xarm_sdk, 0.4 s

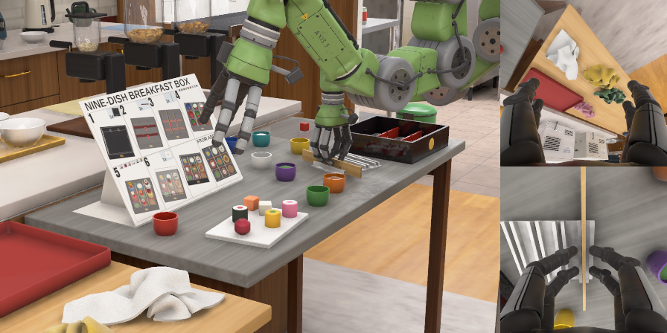R 503 -218 36, 0 0 -100, 31 95 0, 16, tips 19 -16 146, 18 16 147, -18 16 146, -18 -15 146. L 254 633 322, 27 26 -93, -69 72 0, 126, tips 18 74 147, 18 -74 147, -18 -74 147, -18 74 147. Base. Camera -494 1686 642, 53 -80 -28, -84 -55 0
right.set_servo_cartesian([503.0, -217.5, 35.7, -179.9, 0.2, 161.8])
right.set_gripper_position(108)
right.move_thumb(18.8, -16.1, 146.5)
right.move_index(18.4, 15.9, 146.5)
right.move_middle(-18.4, 15.7, 146.2)
right.move_ring(-18.4, -15.3, 146.2)
left.set_servo_cartesian([254.3, 633.4, 321.7, -179.9, 22.0, -135.9])
left.set_gripper_position(850)
left.move_thumb(18.4, 74.0, 146.6)
left.move_index(18.4, -74.1, 146.5)
left.move_middle(-18.4, -74.1, 146.5)
left.move_ring(-18.4, 74.1, 146.5)
base.move(0.0, 0.0, 0.0)

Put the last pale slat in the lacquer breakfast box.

right.set_servo_cartesian([502.7, -217.4, 35.7, -179.9, 0.2, 161.8])
right.set_gripper_position(27)
right.move_thumb(18.8, -9.3, 146.5)
right.move_index(18.4, 9.0, 146.6)
right.move_middle(-18.4, 10.4, 146.2)
right.move_ring(-18.4, -10.0, 146.2)
left.set_servo_cartesian([254.3, 633.4, 321.8, -179.9, 22.0, -136.0])
base.move(0.1, 0.1, 0.0)
